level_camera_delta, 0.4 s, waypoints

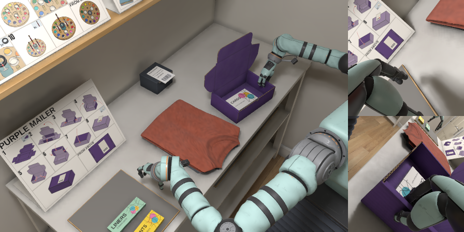R 420 1085 1241, 1 100 0, -76 1 -64, 3, tips 13 31 104, 17 46 105, 4 47 105. L -79 1064 701, 0 100 1, 76 0 -65, 72, tips 13 3 105, 17 -82 106, 3 -83 105. Base. Camera 1140, 0 72 69, 100 0 0

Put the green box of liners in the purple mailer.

R500500500500500500497t508537477i500475486m500489494 L419507401500495500497t500500499i500500499m500502500 B500500500
